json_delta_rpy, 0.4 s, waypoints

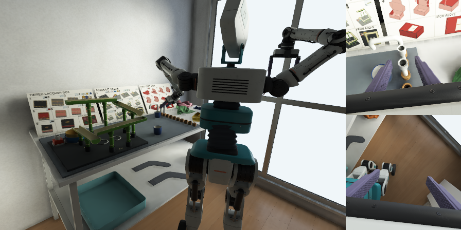R 300 -323 1225, 0 0 -100, 0 -100 0, 128. L 542 523 900, 39 66 -64, 86 -50 0, 62. Base. Camera -975 52 1285, 93 24 -28, 25 -97 3

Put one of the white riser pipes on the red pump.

{"right": {"position": {"x": -0.1, "y": -0.3, "z": -0.1}}, "left": {"rotation": {"roll": 0.0, "pitch": 0.1, "yaw": 0.0}, "grip": 0.00}}
